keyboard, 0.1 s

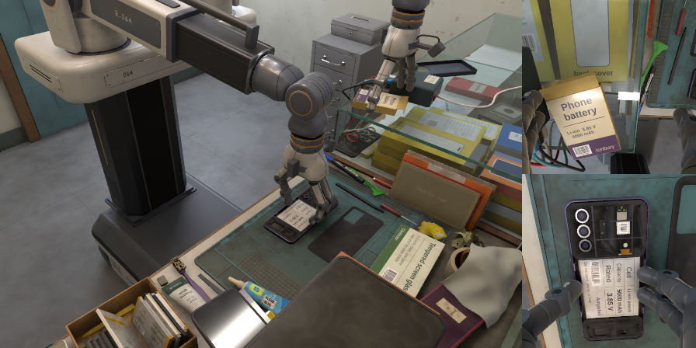R 89 548 593, 2 100 -2, 74 -3 -67, 54, tips 0 -36 144, 12 36 146, -12 36 146. L 283 392 786, 0 100 0, -69 0 -73, 126, tips 0 75 145, 12 -74 147, -12 -74 147. Camera 572, 1 62 79, 100 -1 0

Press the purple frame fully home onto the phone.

R> r1 z8
